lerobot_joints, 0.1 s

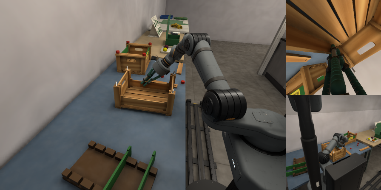R joints 2 67 58 67 33 61 62, 576 -437 847, 63 2 -78, -4 100 0, 13. Torso joints 683. Base. Camera 394 441 1361, 17 -81 -56, -97 -23 3
{"j1.pos": 1.6, "j2.pos": 67.0, "j3.pos": 58.1, "j4.pos": 67.3, "j5.pos": 33.1, "j6.pos": 60.5, "j7.pos": 62.0, "grip.pos": 10, "t1.pos": 682.5, "forward.pos": 0.0, "left.pos": 0.0, "turn_left.pos": 0.0}

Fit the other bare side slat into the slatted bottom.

{"j1.pos": 1.8, "j2.pos": 66.7, "j3.pos": 58.3, "j4.pos": 67.1, "j5.pos": 33.2, "j6.pos": 60.5, "j7.pos": 62.0, "grip.pos": 24, "t1.pos": 682.6, "forward.pos": 0.0, "left.pos": 0.0, "turn_left.pos": 0.0}
